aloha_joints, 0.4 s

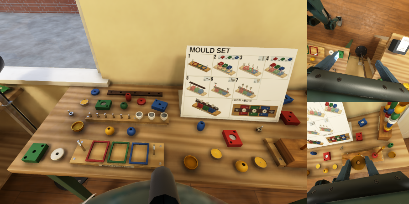R joints 118 115 -92 110 -89 84 -7, 331 -558 249, 55 3 -84, 5 -100 0, 41. L joints 116 10 72 106 62 95 59, 180 565 310, 0 0 -100, 0 100 0, 110. Torso joints 420. Base. Camera 111 4 502, 71 4 -70, 5 -100 0
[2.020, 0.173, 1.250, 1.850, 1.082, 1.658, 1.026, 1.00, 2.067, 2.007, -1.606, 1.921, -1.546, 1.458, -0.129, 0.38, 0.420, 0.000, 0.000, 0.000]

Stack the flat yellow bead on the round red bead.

[2.021, 0.173, 1.250, 1.849, 1.081, 1.658, 1.026, 1.00, 2.056, 1.954, -1.544, 1.671, -1.578, 1.494, -0.232, 0.33, 0.420, 0.000, 0.000, 0.000]
